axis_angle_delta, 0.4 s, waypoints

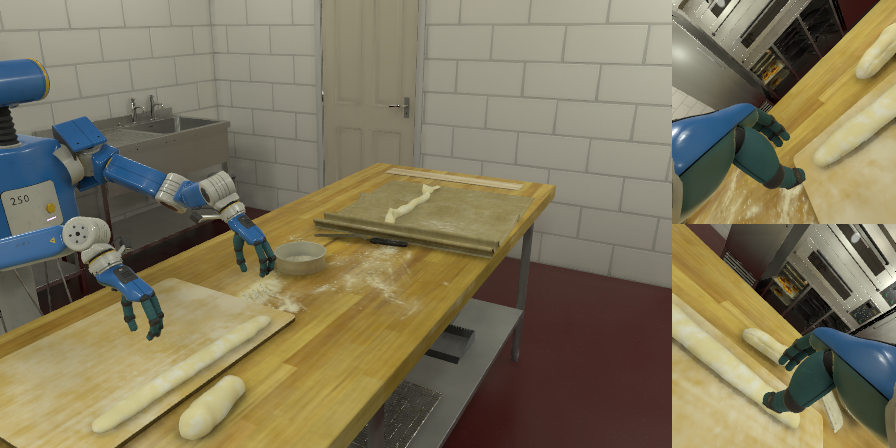R 776 -206 144, 7 0 -100, 100 -3 7, 48, tips 15 15 124, 21 78 125, 4 78 125. L 793 134 146, 6 0 -100, -100 3 -6, 48, tips 15 -15 124, 21 -78 126, 4 -78 125. Base. Camera 1650 -899 739, -48 81 -34, 86 51 -1

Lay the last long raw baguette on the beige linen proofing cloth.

right position: 0.0 0.1 0.0; rotation: -0.98 0.18 -0.06 0.1; thumb: 0.0 0.0 0.0; index: 0.0 0.0 0.0; middle: 0.0 0.0 0.0
left position: 0.0 0.1 0.0; rotation: -0.97 0.22 -0.11 0.1; gripper: 4.8; thumb: 0.0 0.0 0.0; index: 0.0 0.0 0.0; middle: 0.0 0.0 0.0
base: 0.0 -4.8 0.0
